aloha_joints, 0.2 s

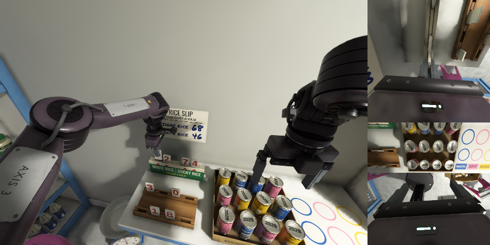R joints -21 140 49 119 -77 47 155, 394 -204 318, 0 0 -100, 0 -100 0, 110. L joints 108 14 -129 54 -72 34 34, 637 195 134, 0 0 -100, -100 10 0, 5. Torso joints 709. Base. Camera 146 10 623, 85 10 -52, 11 -99 0
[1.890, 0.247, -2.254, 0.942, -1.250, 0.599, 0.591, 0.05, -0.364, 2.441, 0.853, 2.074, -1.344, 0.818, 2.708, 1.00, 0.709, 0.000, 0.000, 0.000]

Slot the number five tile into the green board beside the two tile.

[1.882, 0.242, -2.255, 0.934, -1.246, 0.598, 0.591, 0.00, -0.364, 2.441, 0.853, 2.074, -1.344, 0.818, 2.708, 1.00, 0.709, 0.000, 0.000, 0.000]
